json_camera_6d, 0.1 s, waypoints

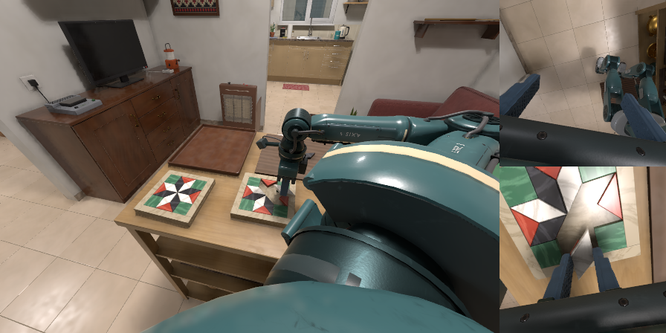R 106 64 549, -1 76 65, 28 -62 73, 28. L -436 225 -129, 0 76 64, 64 -49 59, 110. Base. Head -50 40. Camera 468, 0 -77 -64
{"right": {"position": [0.106, 0.064, 0.549], "rotation": [-0.961, -0.184, 0.208, 0.278, -0.620, 0.734], "gripper": 0.028}, "left": {"position": [-0.436, 0.225, -0.129], "rotation": [-0.767, -0.413, 0.491, 0.642, -0.495, 0.586], "gripper": 0.110}, "base": [0.000, 0.000, 0.000], "head": [-0.874, 0.700]}

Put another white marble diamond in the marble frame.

{"right": {"position": [0.085, 0.085, 0.547], "rotation": [-0.972, -0.161, 0.172, 0.235, -0.619, 0.750], "gripper": 0.020}, "left": {"position": [-0.436, 0.226, -0.129], "rotation": [-0.767, -0.413, 0.491, 0.642, -0.495, 0.586], "gripper": 0.110}, "base": [0.000, 0.000, 0.000], "head": [-0.871, 0.699]}
